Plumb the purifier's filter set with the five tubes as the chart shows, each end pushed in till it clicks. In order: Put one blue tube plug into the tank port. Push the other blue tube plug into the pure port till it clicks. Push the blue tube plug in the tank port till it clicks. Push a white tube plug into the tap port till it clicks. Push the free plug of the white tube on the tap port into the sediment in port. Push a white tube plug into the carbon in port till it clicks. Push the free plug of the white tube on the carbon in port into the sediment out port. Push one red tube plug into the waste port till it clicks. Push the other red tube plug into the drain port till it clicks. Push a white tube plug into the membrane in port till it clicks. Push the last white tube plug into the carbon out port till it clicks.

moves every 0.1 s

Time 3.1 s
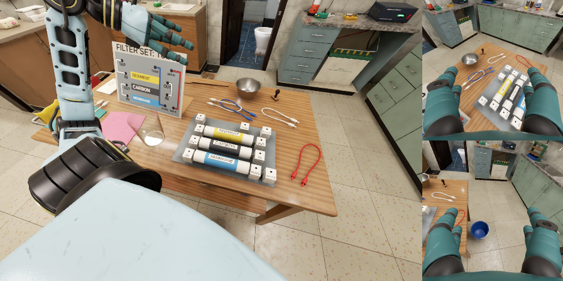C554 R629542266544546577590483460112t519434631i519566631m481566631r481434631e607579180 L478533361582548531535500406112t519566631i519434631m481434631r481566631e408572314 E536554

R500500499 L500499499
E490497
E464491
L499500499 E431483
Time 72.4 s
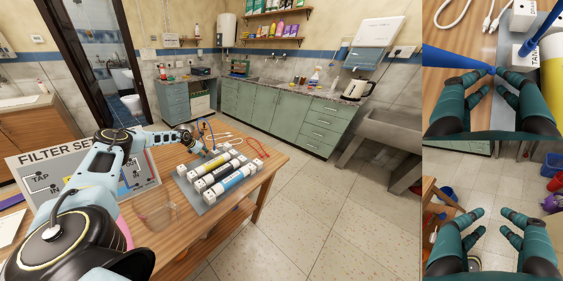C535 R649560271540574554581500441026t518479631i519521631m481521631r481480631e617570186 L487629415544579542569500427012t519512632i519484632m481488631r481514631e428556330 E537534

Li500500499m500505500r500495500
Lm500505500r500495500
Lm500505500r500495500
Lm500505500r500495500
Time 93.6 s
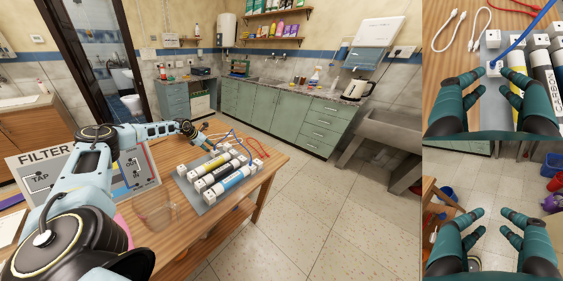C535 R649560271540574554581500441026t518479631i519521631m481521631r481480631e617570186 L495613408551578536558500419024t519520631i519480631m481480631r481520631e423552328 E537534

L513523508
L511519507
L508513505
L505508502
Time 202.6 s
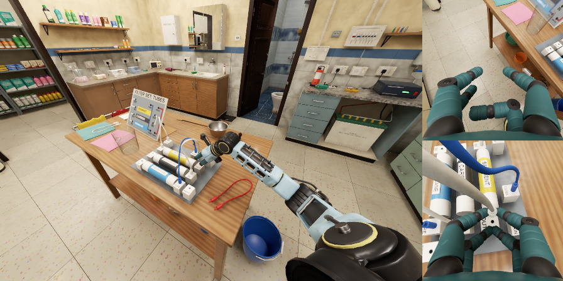C535 R486613380448574541562500578008t519488630i519512631m481504630r481495630e571595311 L358560289466574558587501549032t519524631i519476631m481463631r481478584e381546186 E471535

hold
R499500500
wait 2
Rt500523489m500492495r500500498
Rm500486492r500491501
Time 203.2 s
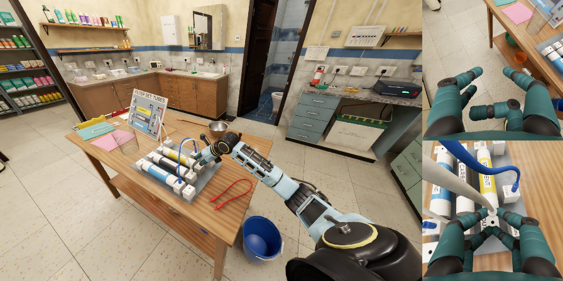C535 R486613380447574541562500578008t519488630i519512631m481505630r481494630e571595311 L358560289467574558587501549032t519524631i519476631m481463631r481478584e381546186 E471535

Rr500491501
Rm500486491r500490501
Rm500488492r500490501
Rm500491492r500490500
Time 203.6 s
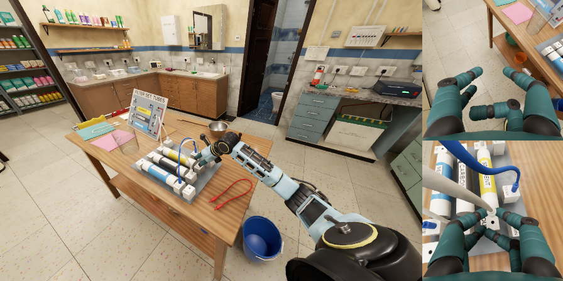C535 R486613380447574541562500578008t518487631i519511630m481491621r481480632e571595311 L358560289467574558587501549032t519524631i519476631m481463631r481478584e381546186 E471535

Ri500463473m500493493r500490500
Rm500495494r500490499
hold
hold
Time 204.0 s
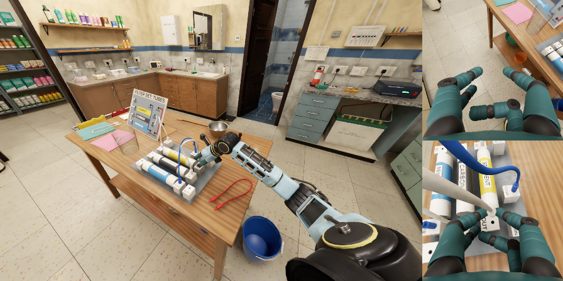C535 R486613380447574541562500578008t518487631i519511630m481484614r481468631e571595311 L358560289467574558587501549032t519524631i519476631m481463631r481478584e381546186 E471535

hold
hold
hold
R500501499500500499500
R501503499499500498500
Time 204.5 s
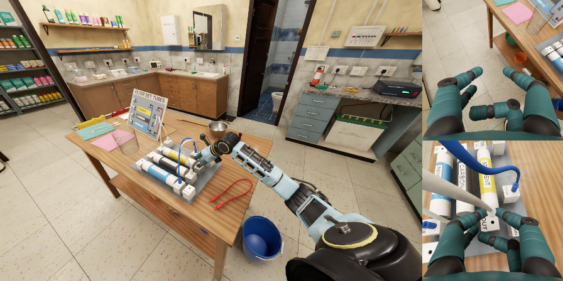C535 R486613380447574541562500578008t518486631i519511630m481483613r481467631e571595311 L358560289467574558587501549032t519524631i519476631m481463631r481478584e381546186 E471535

R501505498497500497500
R502506498496500497500
R502506498496500497500
R502506498496500497500
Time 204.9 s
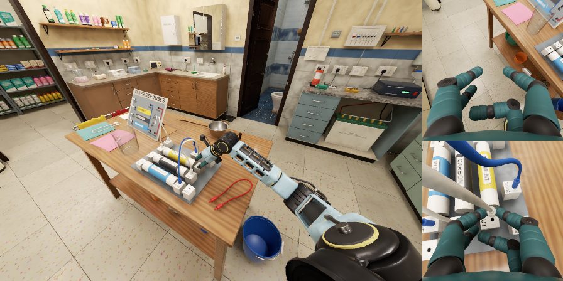C535 R487615380450577539562501578008t518486631i519510630m481483613r481467631e571595312 L358560289467574558587501549032t519524631i519476631m481463631r481478584e381546186 E471535

R502506498496500497500
R502507498496500497500
R502507498497500497500
R501507498498501497500
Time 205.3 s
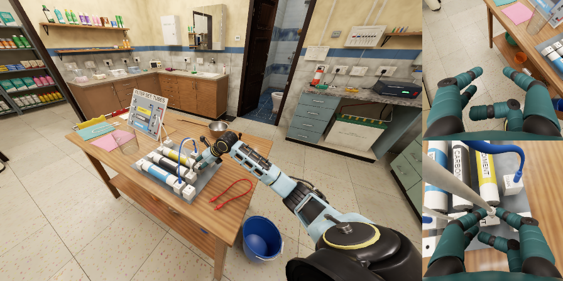C535 R488617379452581535562502578008t518486631i519510630m481483613r481467631e570594313 L358560289467574558587501549032t519524631i519476631m481463631r481478584e381546186 E471535

R500506499
R500506499499500499500
R500507500
R500507500
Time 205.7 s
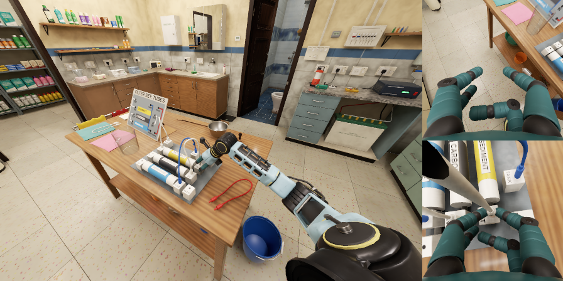C535 R488620379454582534562502578008t518486631i519510630m481483613r481467631e570595312 L358560289467574558587501549032t519524631i519476631m481463631r481478584e381546186 E471535

R499507500
R499508500
R500509500
R500510500
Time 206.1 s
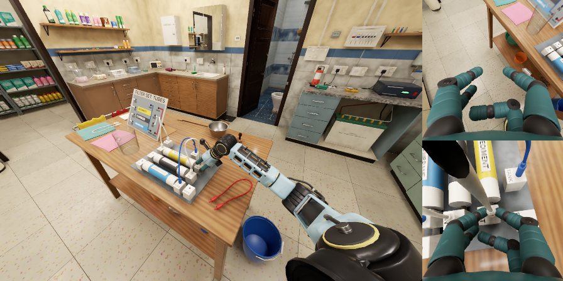C535 R488621379454582535562502578008t519486631i519510630m481483613r481467631e570595312 L358560289467574558587501549032t519524631i519476631m481463631r481478584e381546186 E471535

R500510500
R500510500
R500511500
R499512501
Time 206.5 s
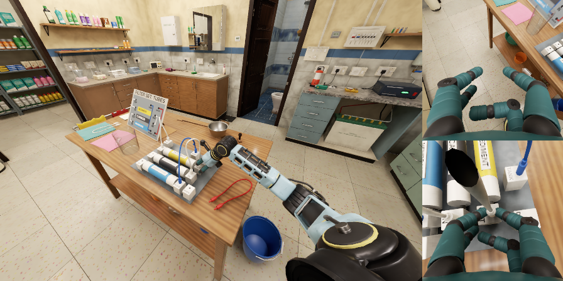C535 R488623379453581535562502578008t519486631i519510630m481483613r481467631e570596312 L359560289466574558587501549032t519524631i519476631m481463631r481478584e381547187 E471535

R499514501
R499514501
R500513500
R500515500
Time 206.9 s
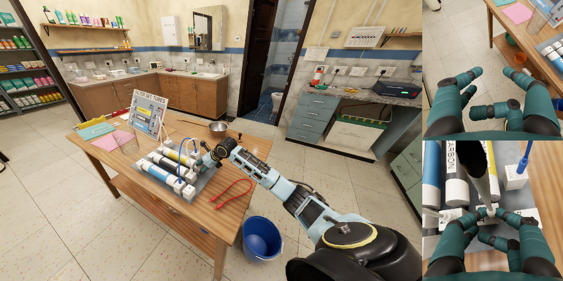C535 R488624380452581536562502578008t519486631i519510630m481483613r481467631e570596312 L359560289466574558587501549032t519524631i519476631m481463631r481478584e381547187 E471535

R499502502500500500500
R499501501499500499500
hold
hold
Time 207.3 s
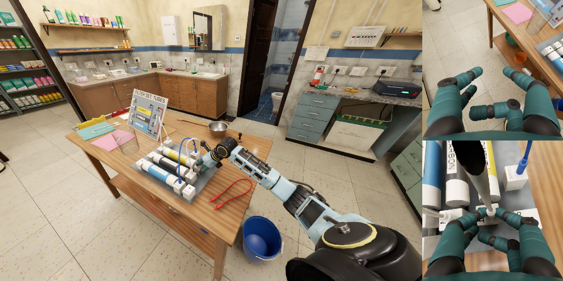C535 R488623379452580535562502578008t519486631i519510630m481483613r481467631e570596311 L359560289466574558587501549032t519524631i519476631m481463631r481478584e381546186 E471535

hold
hold
R500505500499500498500
R500507500
hold
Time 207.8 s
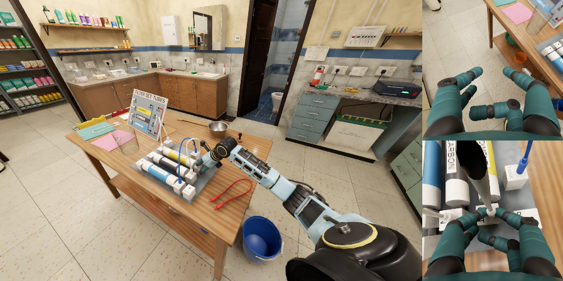C535 R488624379453581535562502578008t519486631i519510630m481483613r481467631e570596312 L359560289466574558587501549032t519524631i519476631m481463631r481478584e381546186 E471535

hold
R499503500
R499499500
R499498500
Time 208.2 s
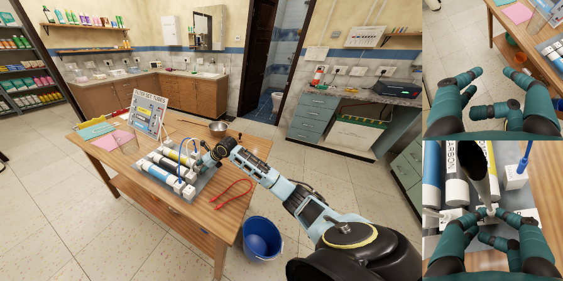C535 R488623379453581535562502578008t519486631i519510630m481483613r481467631e570596311 L359560289466574558587501549032t519524631i519476631m481463631r481478584e381546186 E471535

hold
hold
hold
Rt500493499i500497496m500498495r500496500
Rt500485499i500506498
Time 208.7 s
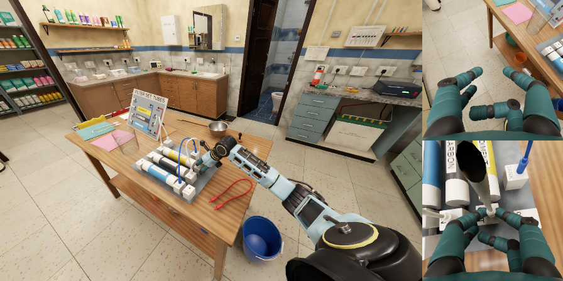C535 R488623379454582534562502578009t519485631i519510630m481482612r481466631e569596312 L358560289467574558587501549032t519524631i519476631m481463631r481478584e381546186 E471535

Rm500498495
Rt500488500i500506498m500499495
Rt500500501i500511501m500499495
Rt500504501i500510503m500499495
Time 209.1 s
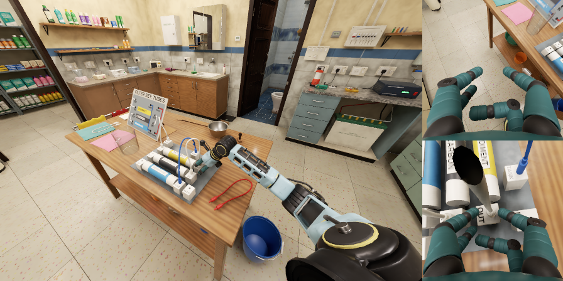C535 R488623379454582535562502578031t519470630i519518628m481480606r481463631e569596312 L358560289467574558587501549032t519524631i519476631m481463631r481478584e381546186 E471535

Rt500505501i500507503m500499495
Rt500503500m500499494
Rm500499494
Ri500500501m500499494
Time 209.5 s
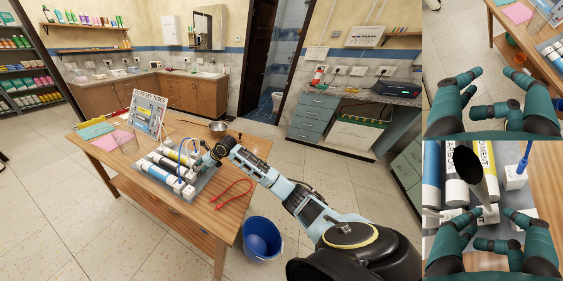C535 R488623379454582534562502578033t519476631i519524630m481479599r481463631e569596312 L358560289467574558587501549032t519524631i519476631m481463631r481478584e381546186 E471535

Rm500499494
Rm500500494
Rm500500494
Rm500500494
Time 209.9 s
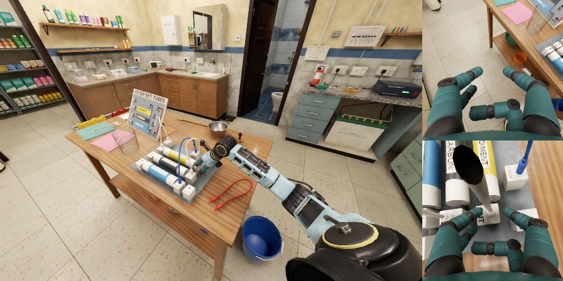C535 R488623379454582534562502578032t519476631i519524631m481478592r481463631e569596312 L358560289467574558587501549032t519524631i519476631m481463631r481478584e381546186 E471535

R505495495t500504500i500496500m500534536r500512500
R515487487m500542541
R528478482502498499500r500512500
R540471482505494498500i500497500m500521512r500501500
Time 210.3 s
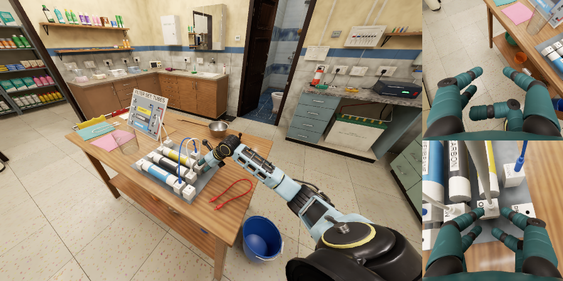C535 R492620376454581535562501579025t519479631i519521631m481511628r481474631e575595310 L358560289467574558587501549032t519524631i519476631m481463631r481478584e381546186 E471535

R545470488511488497500t500505499i500492498m500502502r500505499
R544475497517481495500t500500501i500501500m500504501r500505500
R539482504521476493500t500499500i500502500
R533487508523474492500
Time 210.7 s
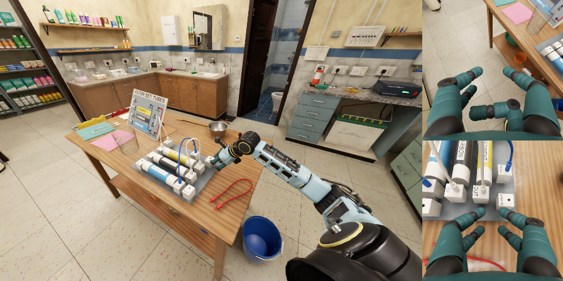C535 R507611375450577540547485587022t519481631i519519631m481518631r481478631e590587305 L358560289467574558587501549032t519524631i519476631m481463631r481478584e381546186 E471535

R528490509524473492500t500499500
R525492508525473492500
R523493507525473492500
R521493506525473492500
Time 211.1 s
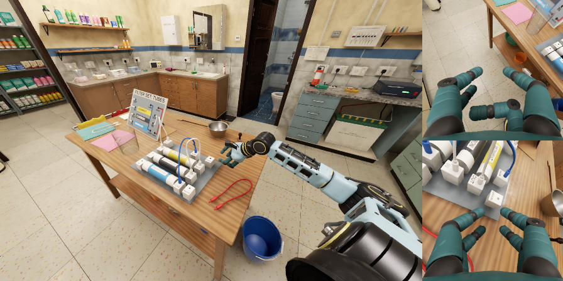C535 R516608377443570544517457589024t519480631i519520631m481520631r481479631e600580300 L358560289467574558587501549032t519524631i519476631m481463631r481478584e381547186 E471535

R519494506525473493500
R517495505525473493500
R515496504525474493500
R514496503525474492500
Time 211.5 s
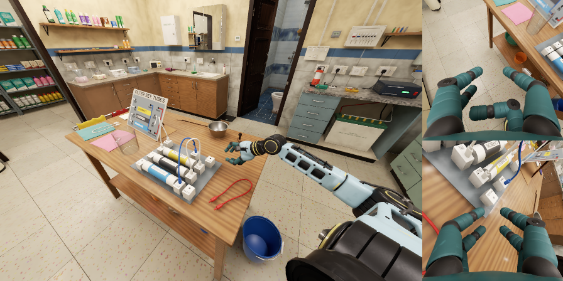C535 R522606379434561544487433574024t519480631i519520631m481520631r481479631e604579295 L358560289467574558587501549032t519524631i519476631m481463631r481478584e381547186 E471535

R511496502525474492500
R508497501525474492500
R505499499522476493500
R502500498519480494500
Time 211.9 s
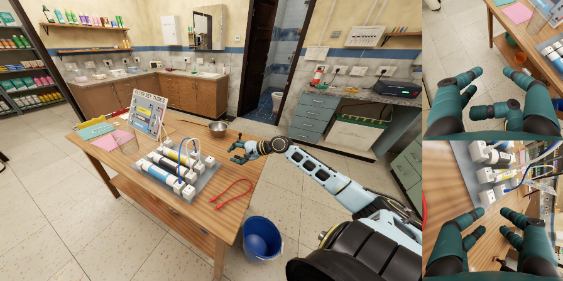C535 R525605380427555540463419545025t519480631i519520631m481520631r481479631e603583292 L358560289467574558587501549032t519524631i519476631m481463631r481478584e380547186 E471535

R500500498514485496500
hold
hold
hold
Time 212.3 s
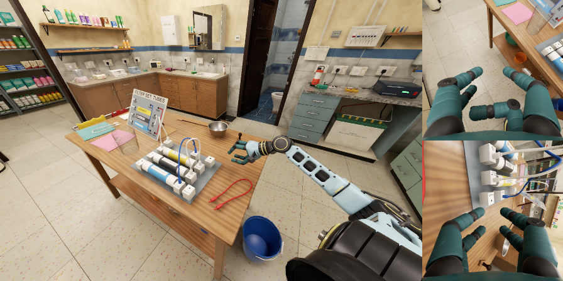C535 R525605379423553537456415530025t519480631i519520631m481520631r481479631e602585292 L358560289467574558587501549032t519524631i519476631m481463631r481478584e381547186 E471535

hold
hold
B499498502
B495492508
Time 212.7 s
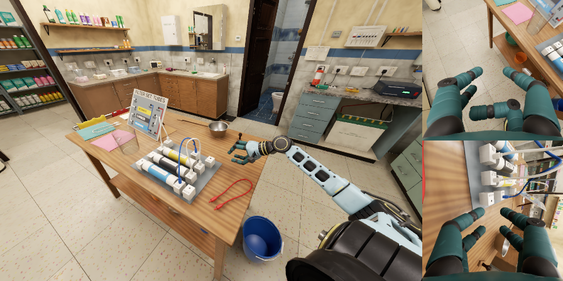C535 R526605379423553537456415530025t519480631i519520631m481520631r481479631e602585291 L358560289467574558587501549032t519524631i519476631m481463631r481478584e380547186 E471535

B489483517
B483474526
B479466533
B475458540
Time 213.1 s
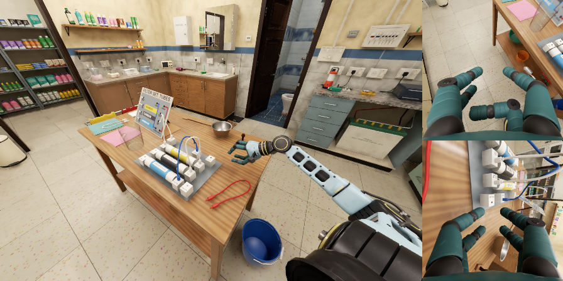C535 R526605379423553537456415530025t519480631i519520631m481520631r481479631e600585291 L359560289466574558587501549032t519524631i519476631m481463631r481478584e377547188 E471535

R499500500 B471452547
B468448552
B467445555
B466443557
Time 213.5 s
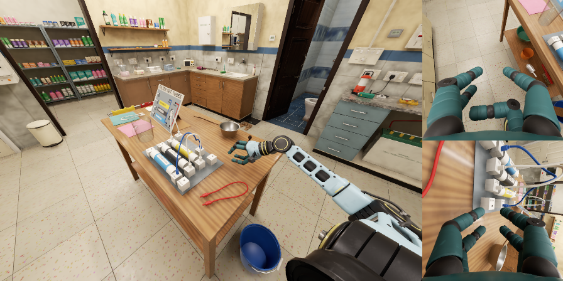C535 R526605379424553537456415530025t519480631i519520631m481520631r481479631e601585290 L359560289467574558587500549032t519524631i519476631m481463631r481478584e377546188 E471535

B466442557
B466443556
B467445554
B470450549
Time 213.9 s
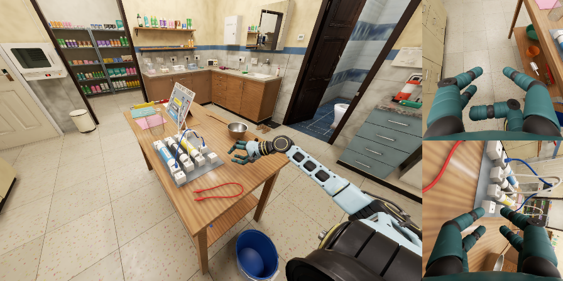C535 R526605379423553537456415530025t519480631i519520631m481520631r481479631e601585290 L358560289467574558587501549032t519524631i519476631m481463631r481478584e377546188 E471535

B474455544
B477462537
B481470530
B486478522
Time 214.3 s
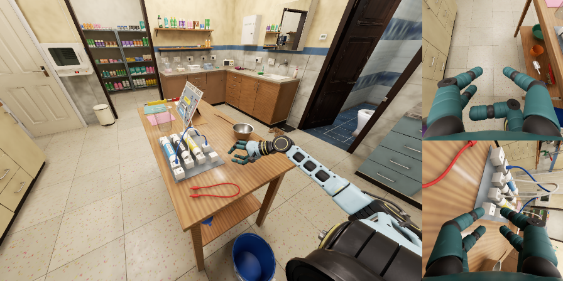C535 R525605379423553537456415530025t519480631i519520631m481520631r481479631e601585291 L358559289466574558587501549032t519524631i519476631m481463631r481478584e378546187 E471535

B492487513
hold
hold
hold
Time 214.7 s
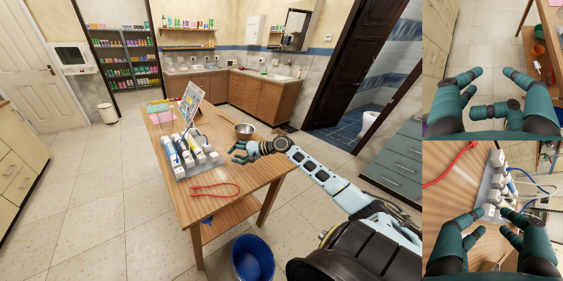C535 R526605379424553537456415530025t519480631i519520631m481520631r481479631e603585291 L359560289467574558587500549032t519524631i519476631m481463631r481478584e382546185 E471535

hold
hold
hold
hold
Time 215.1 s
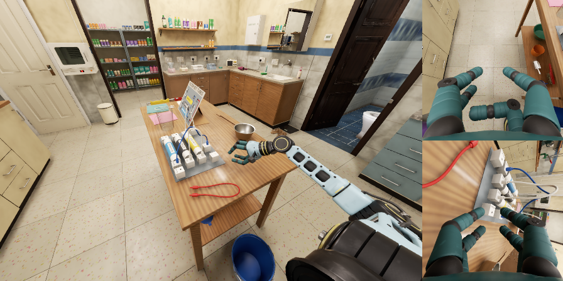C535 R526605379423553537456415530025t519480631i519520631m481520631r481479631e603585291 L359560289467574558587501549032t519524631i519476631m481463631r481478584e381546185 E471535

hold
R495500495506494498500
R490500491512487497500
R484500487519480495500
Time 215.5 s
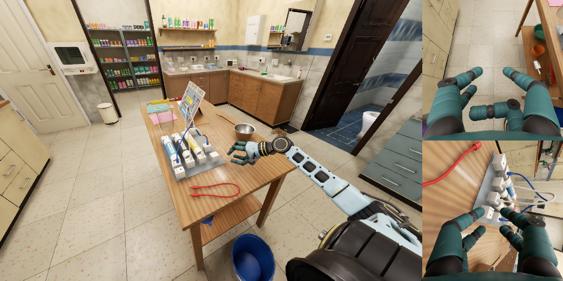C535 R524605377422552534452414519025t519480631i519520631m481520631r481479631e602586291 L359560289467574558587501549032t519524631i519476631m481463631r481478584e381546185 E471535

R481500485523475494500
R479501483525473493500
R478501483525472492500
R478502483525472492500
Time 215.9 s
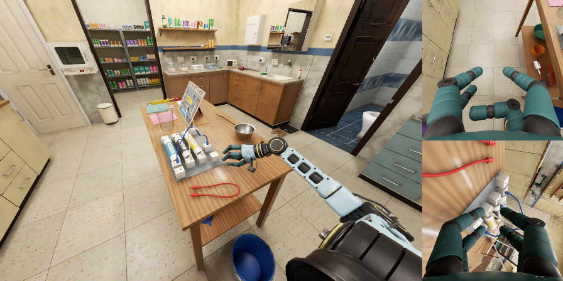C535 R517605372417550524445419479025t519480631i519520631m481520631r481479631e600589292 L359560289467574558587501549032t519524631i519476631m481463631r481478584e381546185 E471535

R478501483526472493500
R478502483526472493500
R479502483526472493500
R479503483526472493500
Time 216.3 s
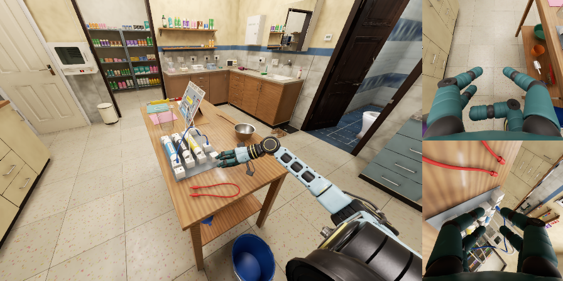C535 R509606366415551512453435440025t519480631i519520631m481520631r481479631e596591295 L359560289467574558587501549032t519524631i519476631m481463631r481478584e381546185 E471535

R479504483526472493500
R479504483525472492500
R478505484525472492500
R478506484526472492500
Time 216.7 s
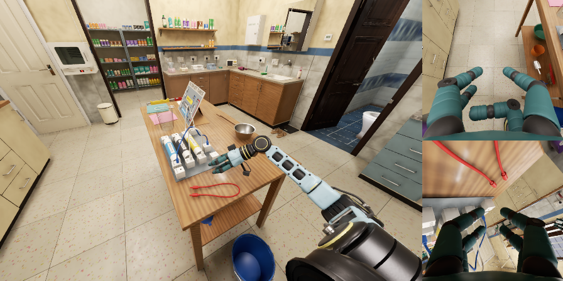C535 R502608361418557501472461412025t519480631i519520631m481520631r481479631e593591299 L359560289467574558587501549032t519524631i519476631m481463631r481478584e382546185 E471535

R478508483526472493500
R479510483525472493500
R480512484524473493500
R483516487520478494500
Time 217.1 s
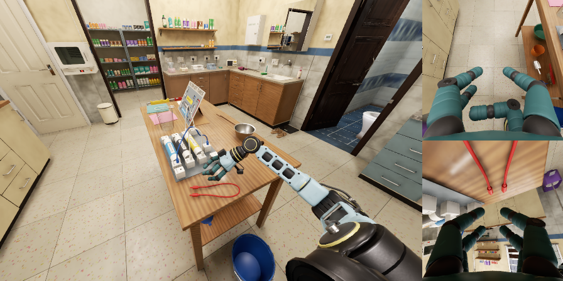C535 R495612355423564493501489401025t519480631i519520631m481520631r481479631e588592303 L359560289467574558587501549032t519524631i519476631m481463631r481478584e382546185 E471535

R487517490515484496500
R493513493509491497500
hold
R500502498
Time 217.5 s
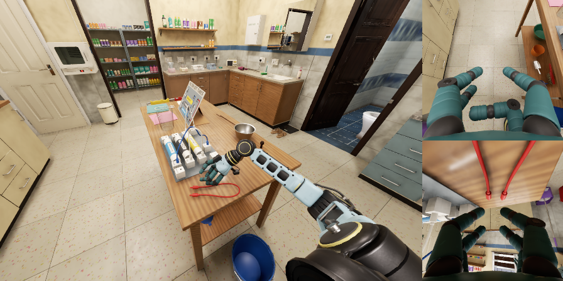C535 R493616353426567491512500401025t519480631i519520631m481520631r481479631e586593304 L359560289467574558587501549032t519524631i519476631m481463631r481478584e382546185 E471535

hold
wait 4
R502500499
hold
hold
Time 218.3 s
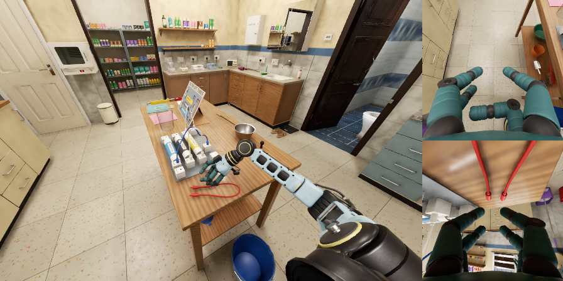C535 R493616353426567491511500401025t519480631i519520631m481520631r481479631e586593304 L359560289467574558587501549032t519524631i519476631m481463631r481478584e382546185 E471535

R501499499
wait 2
R489507501500499501500
R478514503
R470522504
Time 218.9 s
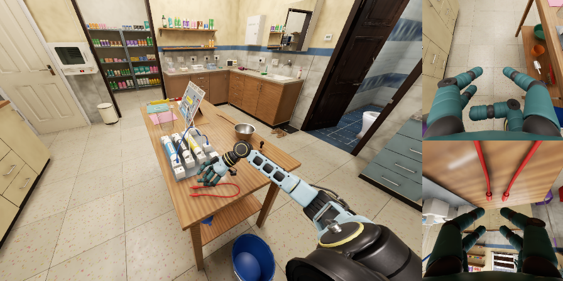C535 R489619354426567490512500401025t519480631i519520631m481520631r481479631e583594305 L359560289467574558587501549032t519524631i519476631m481463631r481478584e381546185 E471535

R468526503
R475527502501500500500
R483526500
R492522499
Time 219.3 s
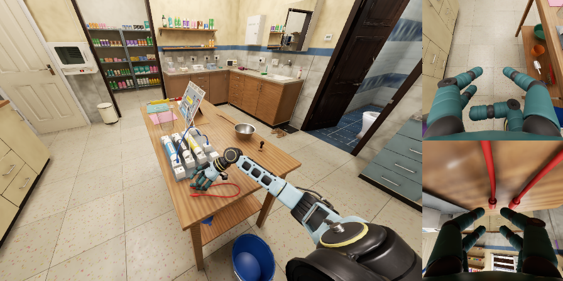C535 R481628354426567490513500401025t519480631i519520631m481520631r481479631e576598306 L359560289467574558587501549032t519524631i519476631m481463631r481478584e382546185 E471535

R497517499
R499511499
R500505499
hold
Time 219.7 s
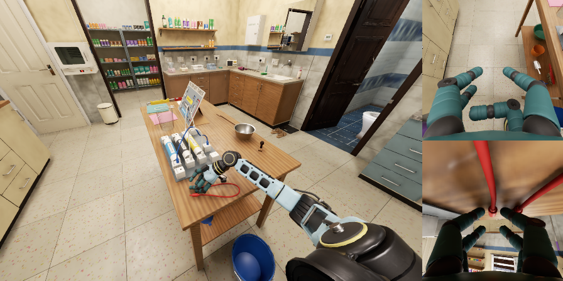C535 R480631355426567491513500401024t519480631i519520631m481520631r481479631e575600305 L359560289467574558587500549032t519524631i519476631m481463631r481478584e382546185 E471535

hold
Rt500505500i500496500m500496500r500505500
hold
Rt500505500m500496500r500505500
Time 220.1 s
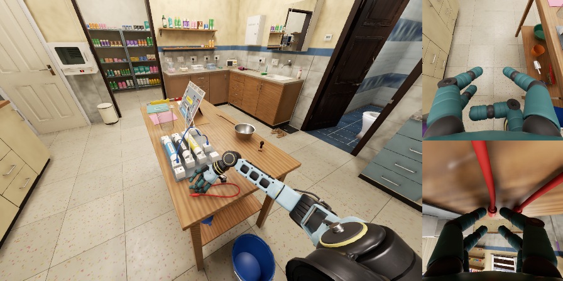C535 R480631354426567491513500401019t518483631i519519631m481517631r481483631e575600305 L359560289467574558587500549032t519524631i519476631m481463631r481478584e382546186 E471535

Rt500505500i500496500m500496500r500505500
Rt500505500i500495500m500496500r500505500
Rt500505500m500496500r500505500
Rt500505500i500495500m500496500r500505500
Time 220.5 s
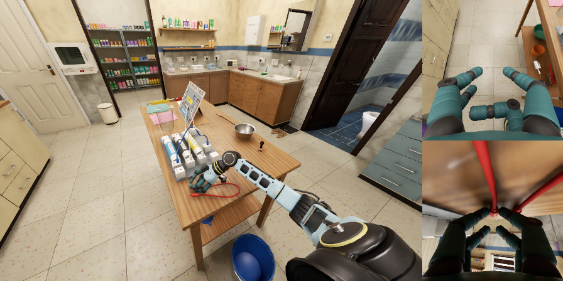C535 R480631354426567491513500401013t518488631i519517631m481513631r481489631e575600306 L359560289467574558587500549032t519524631i519476631m481463631r481478584e382546186 E471535

Rt500501500i500494500m500496500r500505500
Ri500499500m500496501r500505500
Rm500496500r500505500
Rm500495500
